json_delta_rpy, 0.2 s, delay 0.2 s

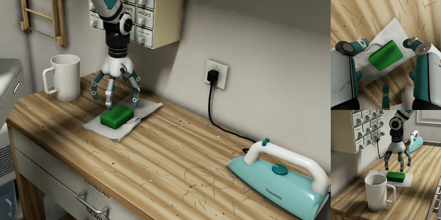R 388 452 102, 0 0 -100, -80 61 0, 127, tips 0 -71 147, 68 -22 147, 42 58 147, -42 58 147, -68 -22 147. Camera 412 -636 676, 11 86 -49, 99 -9 7

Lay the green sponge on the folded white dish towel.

{"arm": {"position": {"x": 7.2, "y": -33.0, "z": 26.3}}}
